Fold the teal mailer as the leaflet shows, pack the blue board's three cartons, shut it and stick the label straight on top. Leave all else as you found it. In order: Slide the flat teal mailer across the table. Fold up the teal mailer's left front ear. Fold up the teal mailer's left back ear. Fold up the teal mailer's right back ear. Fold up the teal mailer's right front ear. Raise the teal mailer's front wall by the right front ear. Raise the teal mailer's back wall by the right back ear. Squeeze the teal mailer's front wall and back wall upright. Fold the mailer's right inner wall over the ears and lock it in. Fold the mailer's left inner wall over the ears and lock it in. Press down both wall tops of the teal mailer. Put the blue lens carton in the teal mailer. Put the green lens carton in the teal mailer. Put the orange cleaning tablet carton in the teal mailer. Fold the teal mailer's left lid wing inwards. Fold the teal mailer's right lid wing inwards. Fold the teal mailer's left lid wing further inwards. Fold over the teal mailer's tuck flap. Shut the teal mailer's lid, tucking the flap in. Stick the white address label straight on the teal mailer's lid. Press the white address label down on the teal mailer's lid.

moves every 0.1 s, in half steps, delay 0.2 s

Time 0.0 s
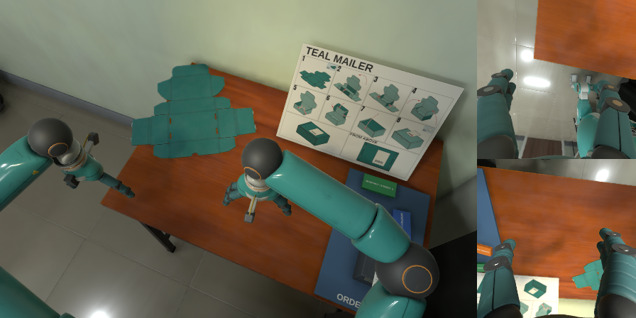C562 R509680312500600500403499526126t500425646i512574647m488574647e567638268 L413682326500600500597500475126t500575645i512426647m488426647e362650279

hold
R500496500 L500496500
R500488500e500508508 L500488500e500496502
R499478498e501508513 L500478498e499488504
R500468498e498498510 L500470498e500478502
R500458498e494488507 L500460498e502470500
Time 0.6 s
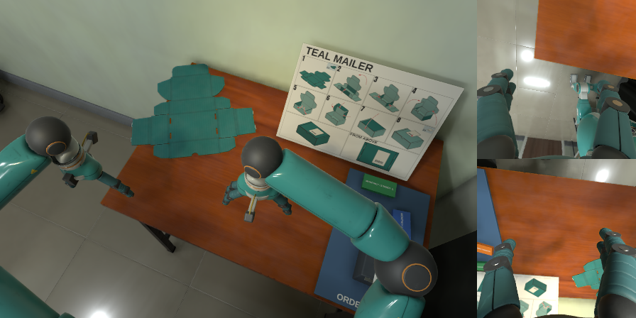C562 R508677312500600500403499526126t500425646i512574647m488574647e567639269 L413679326500600500597500475126t500575645i512426647m488426647e362648279

R500452500e490484506 L500450500e505466503
R500452500502500499500e491478504 L500450500e503466503
R500456500e491476502 L500456500500500500500e503466503
R498456500e492472500 L500458500e502466500
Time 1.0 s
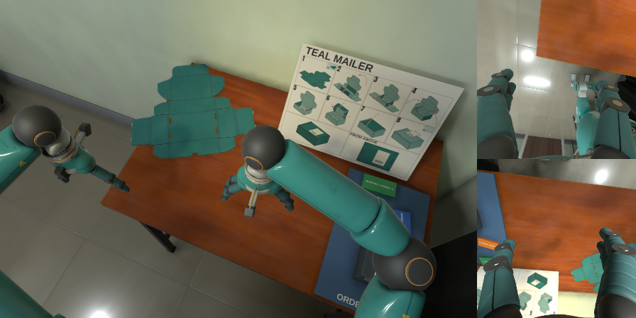C562 R509667311500600501403500526126t500425646i512574647m488574647e566636270 L413669326500600500597500475126t500575645i512426647m488426647e363641280

R500462500e494472501 L500462500e502468500
R500460500e494470501 L500460500e502466500
R500458500e494470501 L500458500e502464500
R500456500e492466498 L500456500e502460499
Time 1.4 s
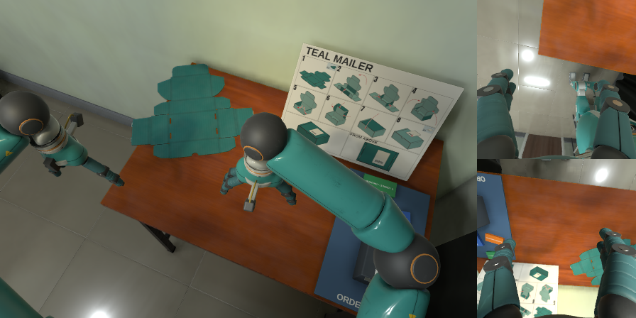C562 R509658311500600501403500526126t500425646i512574647m488574647e564630270 L413660325500600500597500475126t500575645i512426647m488426647e364634280

R500458500e494468499 L500458500502500499500e502464499
R500460500e494470499 L502460500e500466498
R500460500e494468499 L500460500500500500500e502464500
R500456500e493464496 L500456500e504460501
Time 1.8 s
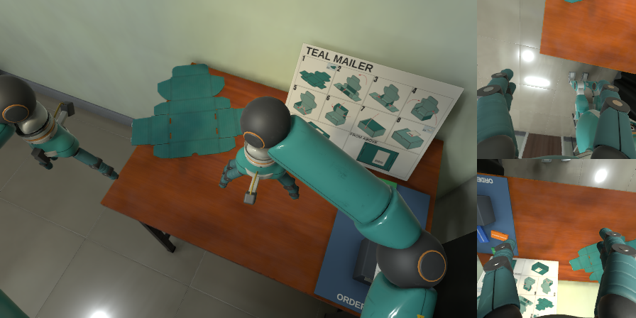C562 R509649311500600501403500526126t500425646i512574647m488574647e563623270 L413651325500600501597500475126t500575645i512426647m488426647e364626280

R500458500e495464497 L500460500e502460499
R500458500e493462494 L500458500e501458496
R498454500e491462494 L500454500e503458497
R498460500e493466494 L500458500e503462497
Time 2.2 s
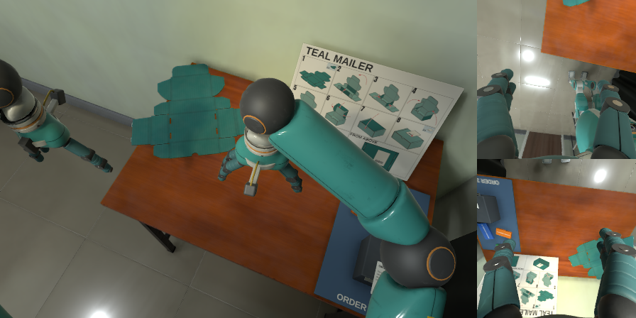C562 R509639311500600501403500526126t500425646i512574647m488574647e561615269 L413641325500600501597500475126t500575645i512426647m488426647e365617280

R500462500e493466494 L500462500e500464498
R500460500e492462490 L500460500e503462497
R500460500e492462490 L500462500e501462494
R502470500e492470490 L500470500e503470497
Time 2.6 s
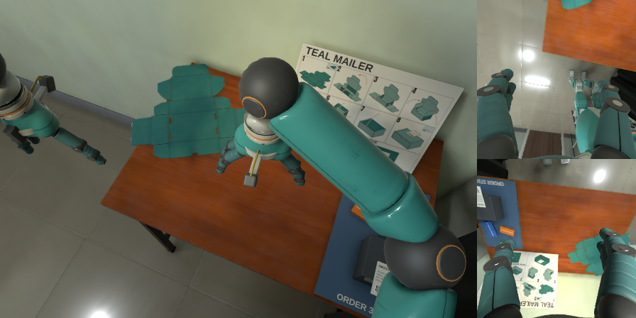C562 R508630311500600501403499526126t500425646i512574647m488574647e559606267 L413632325500600501597500475126t500575645i512426647m488426647e366609279

R502474500e492472490 L502474500e503472497
R500482502e493470486 L501482502e501470494
R500496502498500500500e494484490 L501496504498500500500
R501506502498500501500 L500504502
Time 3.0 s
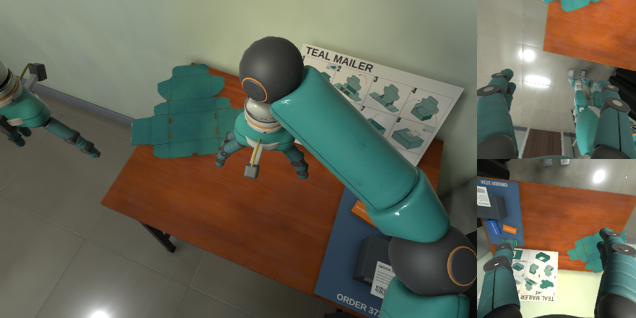C562 R508625311500600501403500526126t500425646i512574647m488574647e557600265 L413627326500600501597500475126t500575645i512426647m488426647e366602278

hold
L500496500
hold
R499496498
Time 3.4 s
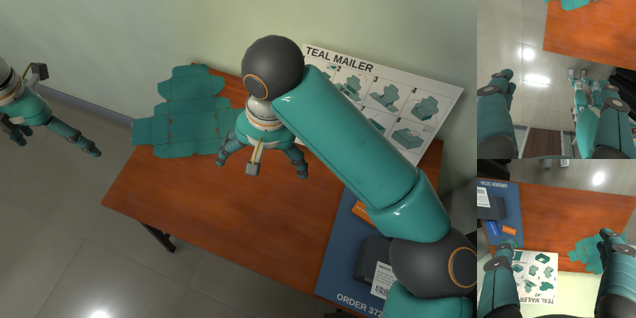C562 R509626312499600500403499526126t500425646i512574647m488574647e557600265 L413628326500600500597500475126t500575645i512426647m488426647e366602278

B501501500
B505504499
B510509497
B517515496
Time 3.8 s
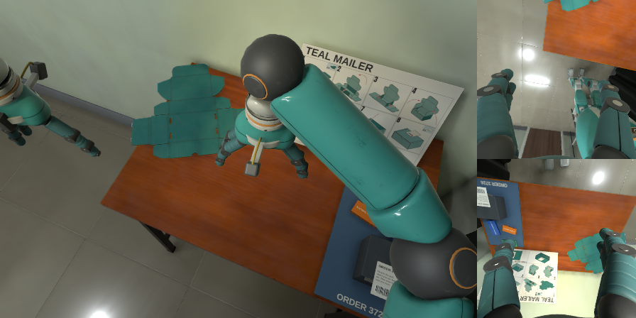C562 R508626312499600500403499526126t500425646i512574647m488574647e557600265 L413627326500600500597500475126t500575645i512426647m488426647e366602279

B523520495
B528525493
B532528492
B535531491
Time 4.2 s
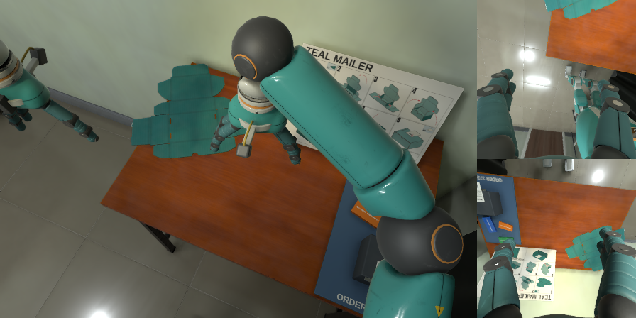C562 R505626323499600500404499528126t500425646i512574647m488574647e553600275 L409627338500600500596500473126t500575645i512426647m488426647e362601292

B538534491
B540535490
B541536490
B541536490
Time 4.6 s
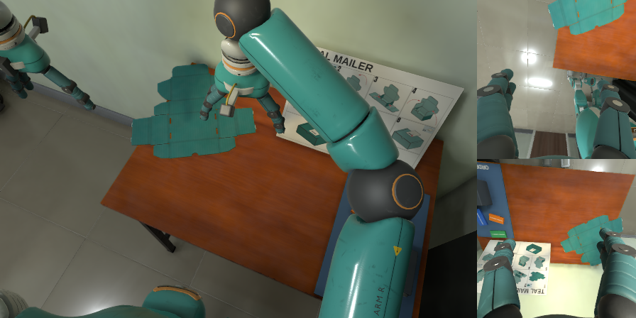C562 R499626341499600500405499530126t500425646i512574647m488574647e546600292 L404627360500600500596500471126t500575645i512426647m488426647e355601314

B541536490
B540535490
B537533491
B533530492
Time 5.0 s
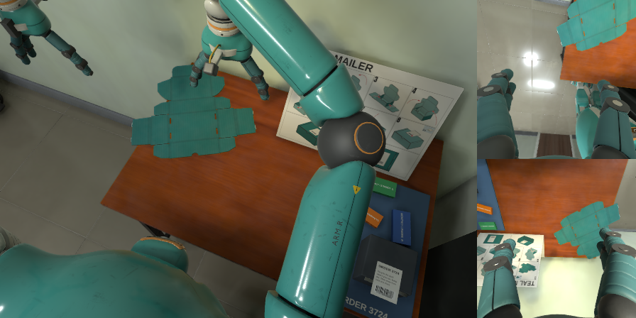C562 R493625362499600500406499533126t500425646i512574647m488574647e538600311 L399627383500600500595500468126t500575645i512426647m488426647e349601339

B530527492
B526522493
B521518495
B515513497
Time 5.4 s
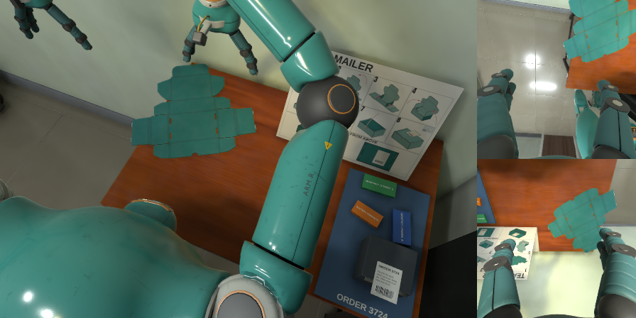C562 R489626377499600500406499535126t500425646i512574647m488574647e533600325 L395627401500600500594500465126t500575645i512426647m488426647e344601357

B509508498
hold
hold
hold
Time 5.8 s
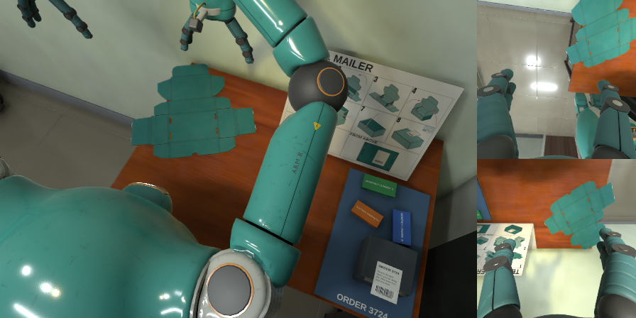C562 R488626382499600500407499536126t500425646i512574647m488574647e532600330 L394627407500600500594500465126t500575645i512426647m488426647e343601364

hold
hold
hold
hold
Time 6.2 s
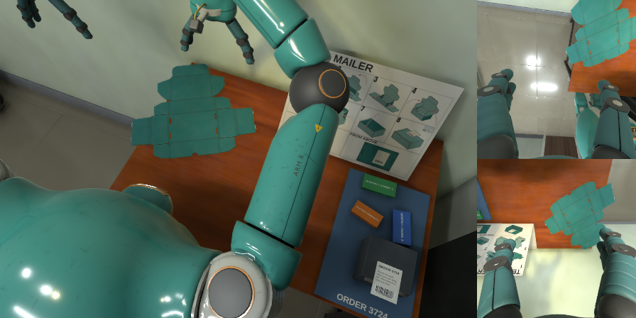C562 R488626382499600500407499536126t500425646i512574647m488574647e532600330 L394627406500600500594500465126t500575645i512426647m488426647e343601363

hold
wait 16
L502502499
L507504497499504498500
L513508495497506493500
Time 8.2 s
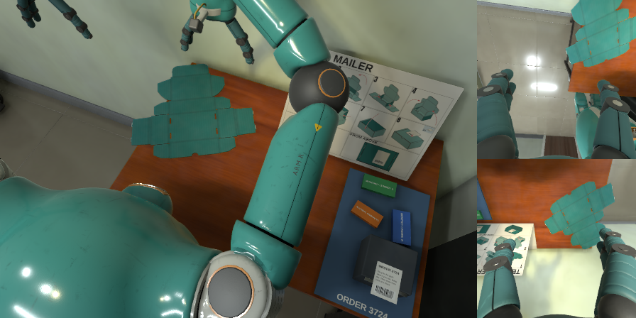C562 R488625382499600500407499536126t500425646i512574647m488574647e532600330 L394627406500600500594500465126t500575645i512426647m488426647e343601363

L520510492496508491500e496500499
L525514489495512487500e495498497
L532516485493514484500e493498496
L539522480490514481500e493500496
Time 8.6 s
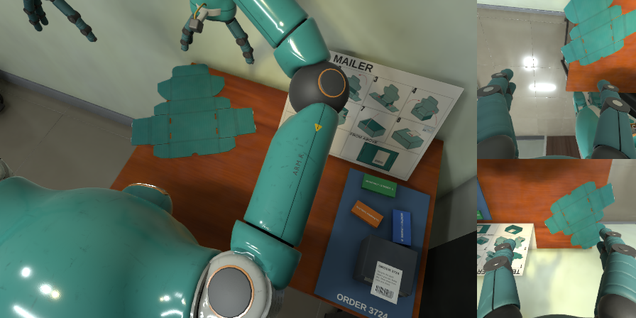C562 R488625382499600501407499536126t500425646i512574647m488574647e532600330 L399629404507600497591493459126t500575645i512426647m488426647e343602363

L547520476489516477500e493498494
L549520472490516473500e489500493
Re502500500 L554520469489516469500e490500491
L557520466485514466500e490502491
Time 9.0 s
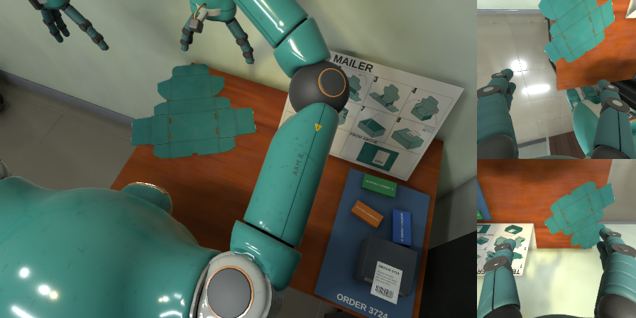C562 R488625382499600501407499536126t500425646i512574647m488574647e532599329 L409634399522597489583475450126t500575645i512426647m488426647e341601362

L562512463484512461500e490502491
L564506461483508457500e487498487
L564504463482504455500e488498489
L563498467482498455500e486502489
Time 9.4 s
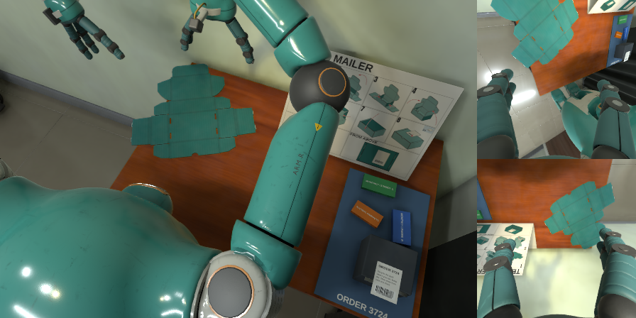C562 R488625382499600500407499536126t500425646i512574647m488574647e532599330 L423637392546585476567448447126t500575645i512426647m488426647e339601360

L561494475482490453500e485502486
L557494486480482452500e485502486
L549490501480476454500e485502486
L541490518481466459500e485504486
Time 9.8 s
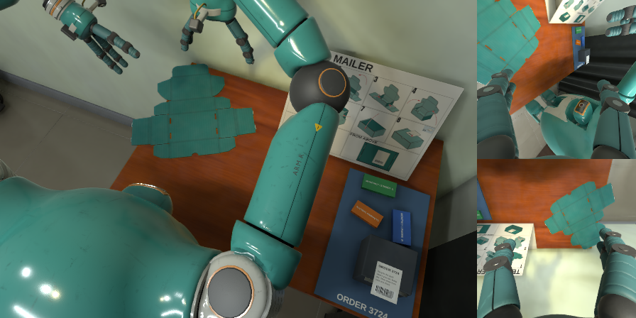C562 R488626382499600500407499536126t500425646i512574647m488574647e532600330 L437636386574561470547422459126t500575645i512426647m488426647e336602358

L532502532479458464500e485506486
L518512547479450468500e480504481
L500524562479444477500e482502481
L481546572476436486500e484502482
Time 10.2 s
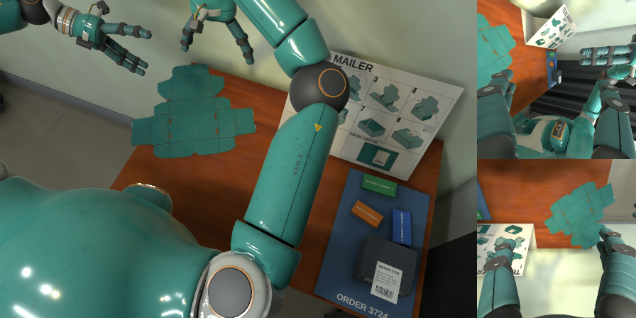C562 R488626382499600500407499536126t500425646i512574647m488574647e532600330 L445635393593534488531407482126t500575645i512426647m488426647e333603354

L463570573476432499500e480502479
L441592569473432510500e480504479
L420614553469432519500e482504479
L400634532465434529500e481502477
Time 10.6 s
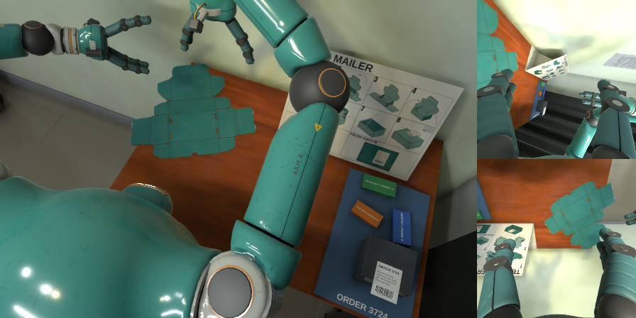C562 R488626382499600500407499536126t500425646i512574647m488574647e532600330 L437648409591532528529405514126t500575645i512426647m488426647e329603350

L389642509459438536500e486502482
L392632504451436534500
L411600521445428524500
L440564539446418512500
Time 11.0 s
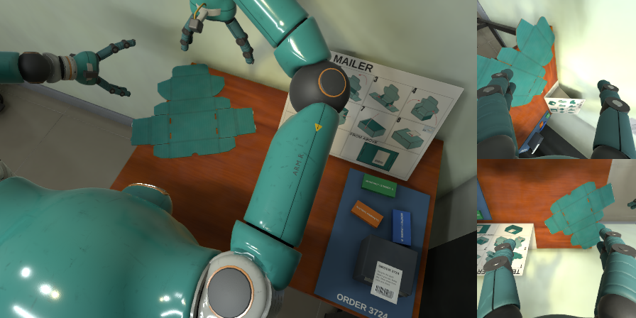C562 R488625382499600500407499536126t500425646i512574647m488574647e532599330 L414678413560562551531423556126t500575645i512426647m488426647e326604347

L457542545452412503500
L467532536455408500500
L476522525459410499500e539514546
L490510518466416496500e542518542
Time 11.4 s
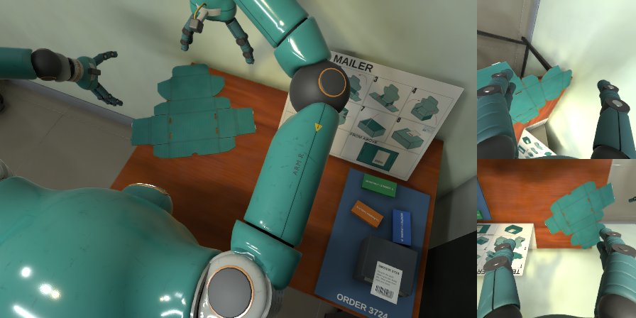C562 R488626382499600500407499536126t500425646i512574647m488574647e532599330 L402690421526583550485453587126t500575645i512426647m488426647e333605356

Re500504502 L501504513473422494500e540520540
L510496510479426493500e541516536
L514496501479430495500e541516534
L518498494479434495500e540520532
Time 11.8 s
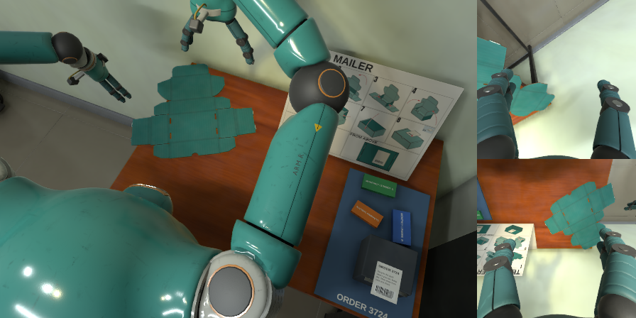C562 R488625382499600501407499536126t500425646i512574647m488574647e532600330 L401691424504592539435473571126t500575645i512426647m488426647e341609364

L519494490482440496500e537518527
L520494486484444498500e532516522
L521496480484448498500e534516522
L519494480484454500500e530516519
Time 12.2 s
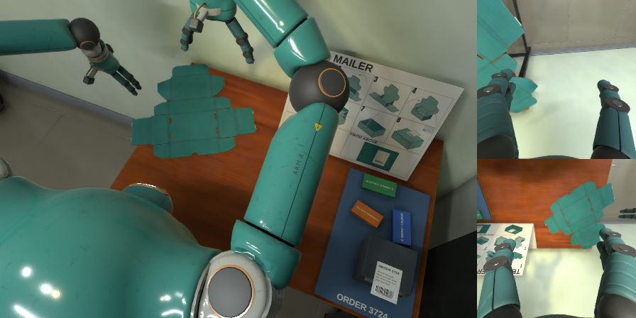C562 R488625382499600500407499536126t500425646i512574647m488574647e532600330 L404690422492597524409483537126t500575645i512426647m488426647e349612370

L519492480485460501500e527518516
L517492479487464501500
L515494481487468501500
L512496482489474502500e518512510
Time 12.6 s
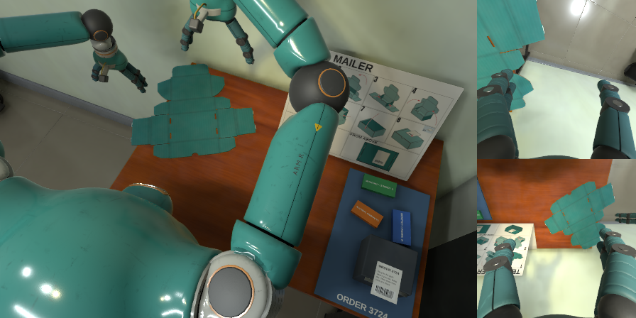C562 R488625382499600500407499536126t500425646i512574647m488574647e532600330 L408689417487599510401486508126t500575645i512426647m488426647e354615373

L511494486491478502500e515512507
L509496488493484503500e509508504
L508494492496488501500e509504504
L504500493496494501500
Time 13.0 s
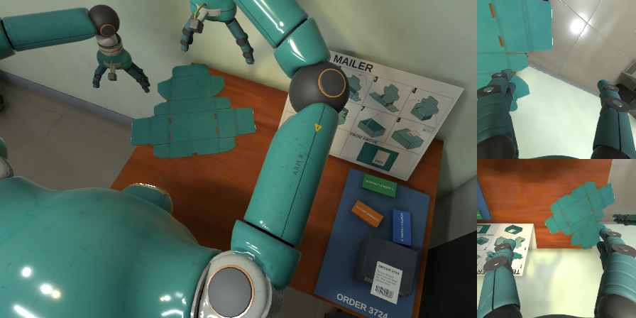C562 R488625382499600501407499536126t500425646i512574647m488574647e532600330 L411687414485599501401485492126t500575645i512426647m488426647e357617375

hold
L500498500500500500500
L500500500
hold
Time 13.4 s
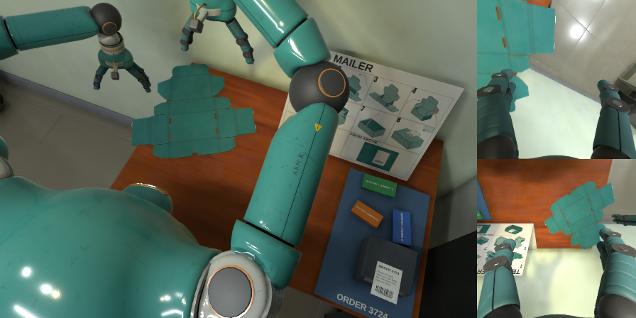C562 R488625382499600500407499536126t500425646i512574647m488574647e532600330 L411687413485599498402485489126t500575645i512426647m488426647e358618375

Rt500501500i500499500m500499500 Lt500498500i500502500m500502500
R504522511502496499500t500510500i500490500m500490500e507500496 L500506500t500490500i500510500m500510500
R511552525507492496500t500512500i500488500m500488500e513504495 L500514500t500488500i500512500m500512500
R515576534510490494500t500511500i500489500m500489500e518504492 L500522500t500489500i500511500m500511500
R518586539510488494500t500508499i500490499m500490499e516506493 L500526500t500492500i500511500m500511500
R518588539510486494500t500506500i500489500m500489500e513520499 L500532500t500494500i500511500m500511500
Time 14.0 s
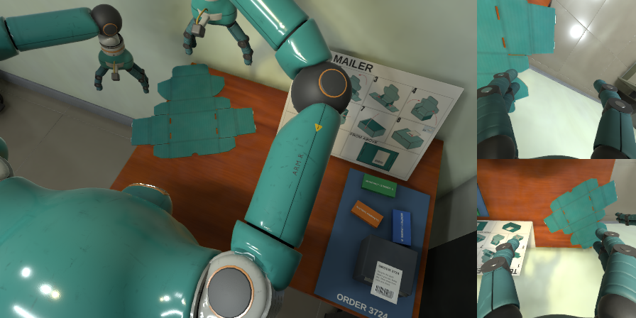C562 R489633385501600504405500532111t500435646i512563647m488563647e534600329 L411689413485599498402485490111t500565646i512437647m488437647e358619375

R517590541512486494500t500506500i500489500m500489500 L500536500t500495500i500511500m500511500
R517588541512486493500t500506500i500488500m500488500 L500538500t500494500i500511500m500511500
R519588541512486493500t500507500i500490499m500490499 L500540500t500493499i500509498m500509498
R517590541512486493500t500508500i500496500m500496500 L500538500t500492500i500504500m500504500
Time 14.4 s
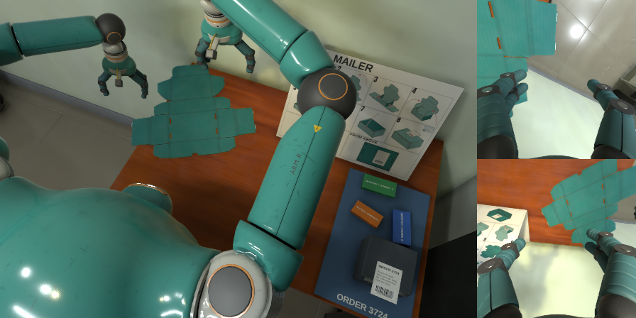C562 R493652394505599512403502523091t500443646i512551647m488551647e536607330 L411696413485599498402484490091t500557646i512449647m488449647e359622376

R517590541512486494500t500508500i500497499m500497499 L500536500t500492500i500503499m500503499
R517588541512486494500t500502499 L500534500t500499500i500503499m500503499
R518588539512486493500t500505500i500491498m500491498 L500530500t500494500i500509499m500509499
R518590539512486493500t500502500i500500499m500500499 L498524500t500498500i500501500m500501500
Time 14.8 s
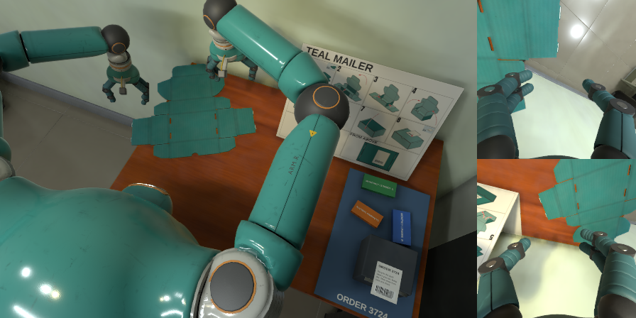C562 R497671404508598520401506513075t500452646i512544646m488544646e536618331 L411704413485599498402484490076t500548646i512456646m488456646e360626376

R517590541512488493500i500499500m500499500 L500518500500498500500t500496498
R517590541512488494500t500511499i500495499m500495499 L500512500t500492499i500504499m500504499
R517588541512486494500t500501500i500501500m500501500 Lt500500499i500498500m500498500
R518582539512486493500t500499499i500503500m500503500 Lt500501500
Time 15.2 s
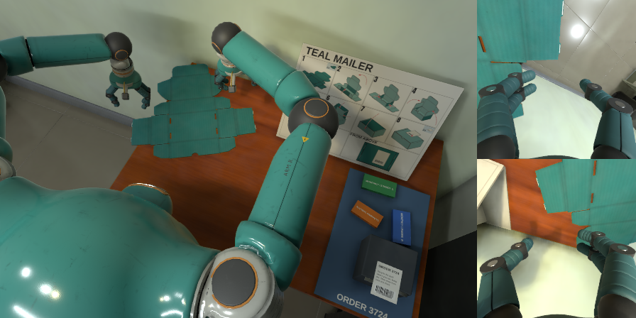C562 R500690413511595529401510504070t500454646i512541645m488541645e533629332 L411709413484599498402484489069t500545645i512459646m488459646e360629376

R515576534512488493500t500496499
R509550523507492496500t500499499 Li500498500m500498500
R504522509
hold
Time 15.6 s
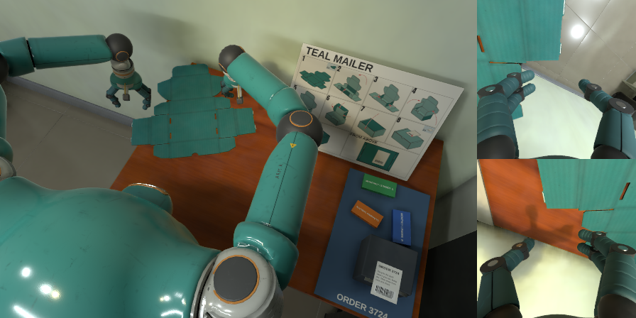C562 R504708421512592537401515496069t500456645i512542645m488542645e528639333 L411709413484599498402484489069t500544645i512458646m488458646e360629376

hold
R503516497 L507520504500502500500
R505530495500502500500 L513538507500504500500
R505538495 L509542504
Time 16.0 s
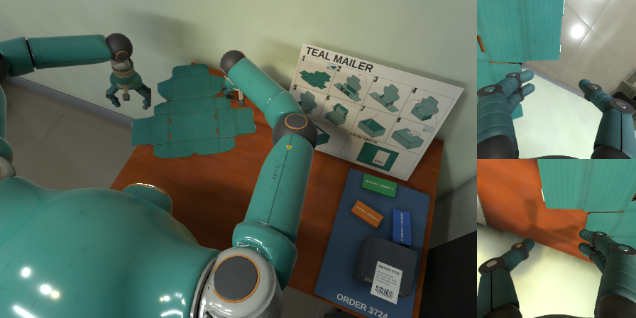C562 R504709421512592538401515495069t500456644i512543645m488543645e528639333 L411710413485599498402484489070t500544645i512457646m488457646e361629377

R505530497502502500500 L505528503
R501524496 L502516500
R500518498
R500510500
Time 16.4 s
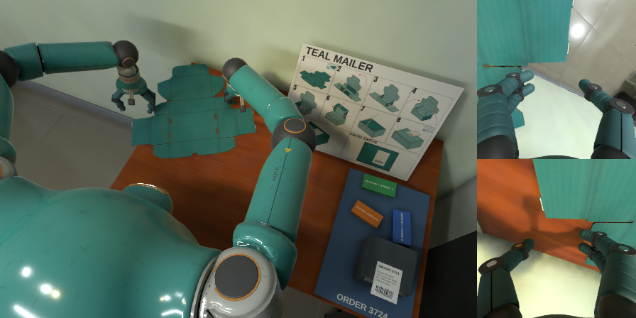C562 R505716421512592538401515496069t500456644i512543645m488543645e528644332 L413717414484599498402484491070t500544645i512457646m488457646e364633377

hold
hold
Ri500502501
Ri500503502
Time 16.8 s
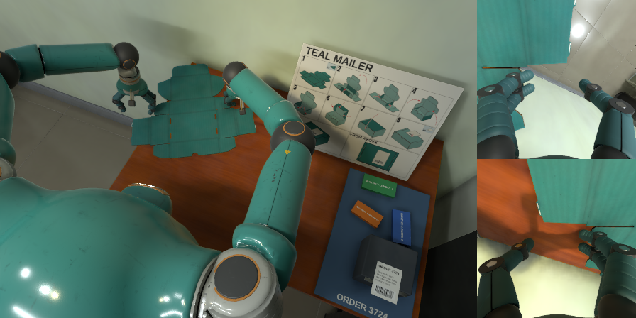C562 R504717420511592539401514496069t500456644i512541644m488543645e528644332 L413718414484599499402484491070t500544645i512457646m488457646e364633377

R499504498e499494504 L506498499
R494502490499502498500 L509498496
R494504474499504498500i500504501 L508500492500504500500
R498504456500508498500i500505501 L504500484500508500500
R503506443500512498500i500505501 L503500480500512500500
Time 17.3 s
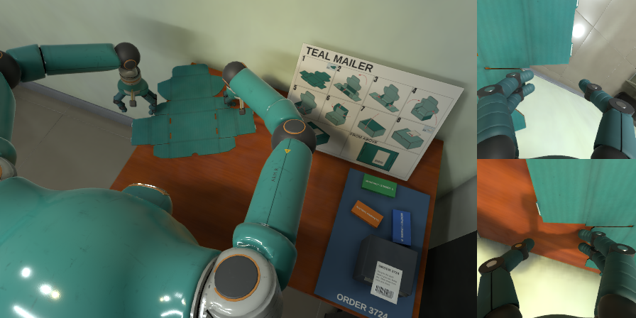C562 R504717419512592538401514497068t500456644i512541645m488543645e530643332 L414717413484599499402484491070t500544645i512457646m488457646e364634377

R507506436498512500500 L505500479500514500500e496490499
R510506430498514500500i500504500 L509500478500514500500
R513506425499514498500 L514498475500514500500
R514506423499516498500i500502500 L518500473500514500500
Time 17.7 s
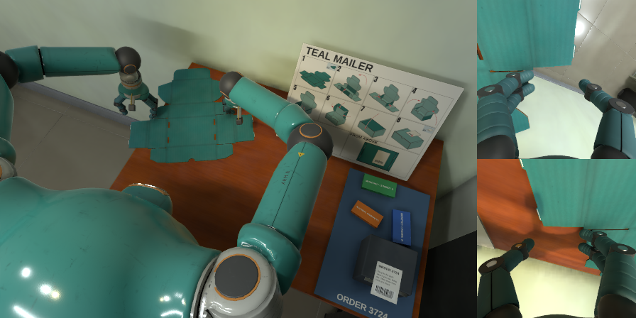C562 R504716408515591538401514505070t500456644i512544646m488543645e540641327 L415717409484599500401484500070t500544645i512457646m488457646e363632377

R518506422496516499500i500501500 L522502476500516500500
R520506422496516499500e542494471 L528502476500516500500
R524506421499516498500i500499500e540494470 L532502477500516500500
R526506424499516498500i500498500 L534502477500516500500m500499500
